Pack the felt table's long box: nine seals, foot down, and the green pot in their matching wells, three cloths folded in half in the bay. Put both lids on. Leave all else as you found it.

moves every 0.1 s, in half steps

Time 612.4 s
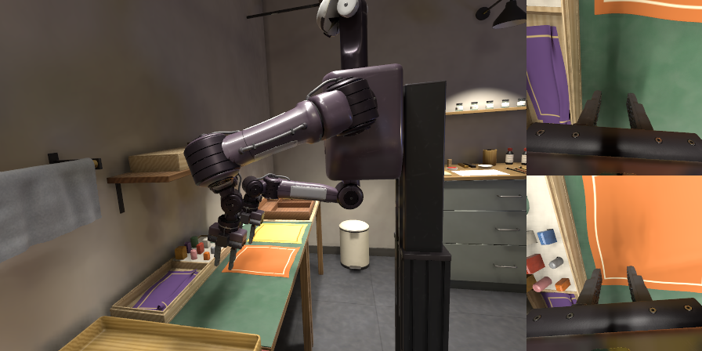C510 R476607524479598505594521474036e575568522 L462607475480598506594521474036e474514400

R562522577496500483500 L561520573496502483500
R560522579498500484500 L558520575496500485500
R560522579498502484500 L558520577496500485500e512518594
R560522577496502483500 L558522575496502483500e518516592
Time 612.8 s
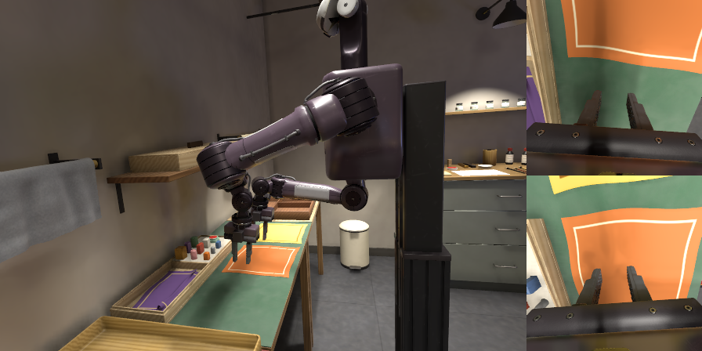C510 R489612542491600502596509473036e578568514 L475612492492600502596508473036e476519419

R559526573496502485500 L555524570496502485500
R546536559497500488500 L544536557497500490500
R532546542499500492500 L532546540499500492500
R518546522 L516548518
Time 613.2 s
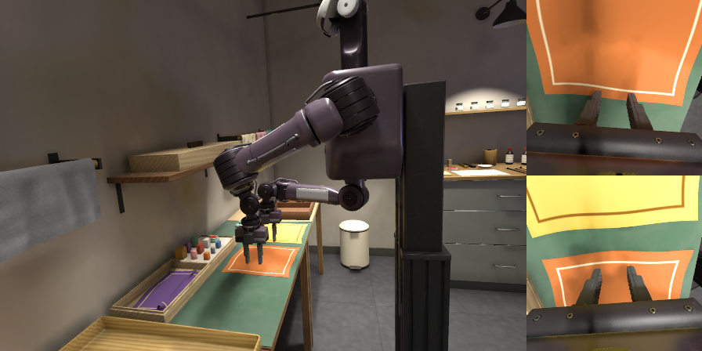C510 R498621554499600499596500472036e577567513 L483621504500600500596500472036e482524434

R508540505502500498500 L506540505
R500528498 L502528496
R500518498 L500518498
R500512498 L500514498
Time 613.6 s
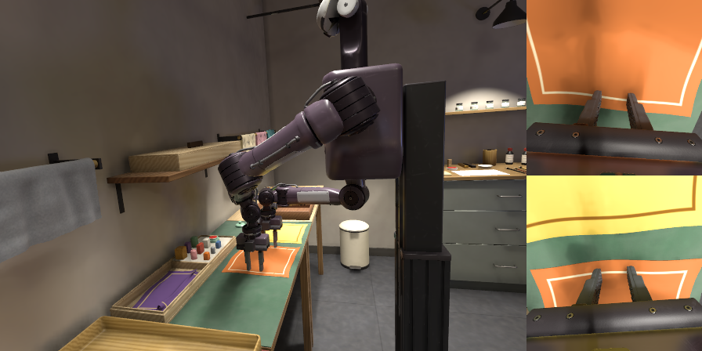C510 R498627554500600500596500472036e579567517 L483627504500600500596500472036e484527436

R502510498 L502510498
hold
L500502498
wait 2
R500504498500500500497 L500502498500500500497
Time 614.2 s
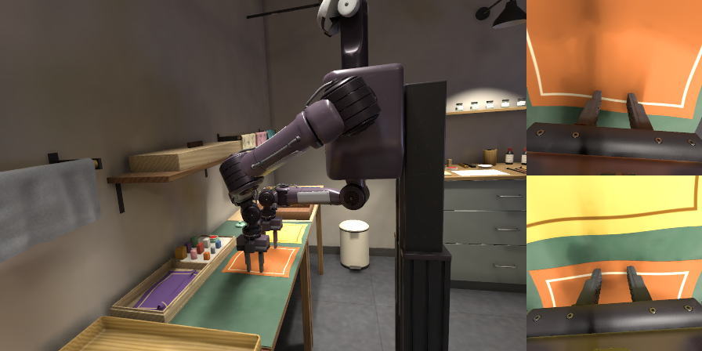C510 R498628554500600500596500472036e579567517 L483628504500600500596500472037e485528437

hold
hold
L502502498500500500497
hold
